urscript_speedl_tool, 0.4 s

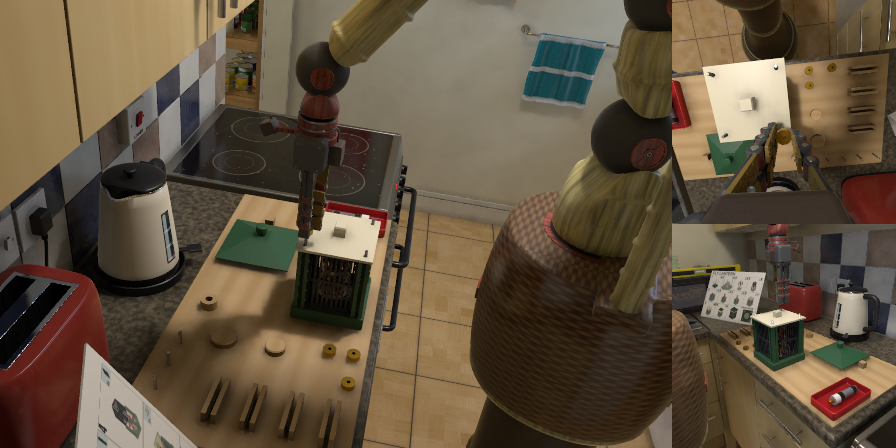R 14 603 939, 0 100 0, -23 0 -97, 22. Camera 1738, 6 54 84, 99 -11 0

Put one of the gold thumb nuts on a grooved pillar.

speedl(in_tool([0.000, -0.001, 0.036, 0.00, 0.00, 0.00]), a=5)
rq_move(231)
